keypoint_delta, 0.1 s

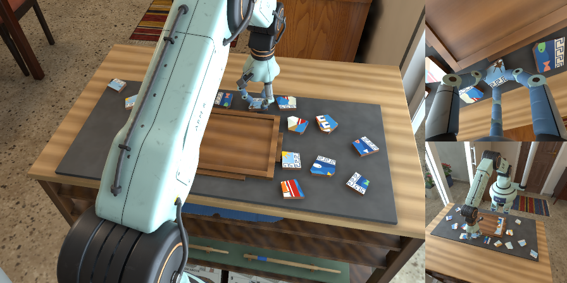R 98 677 758, 0 100 0, -38 0 93, 35, tips 0 -27 146, 21 13 146, -21 14 146. Base. Camera 718, -4 75 66, 100 5 0

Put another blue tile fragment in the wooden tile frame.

R489488495493500513505500486t500507498i494496497m507494497
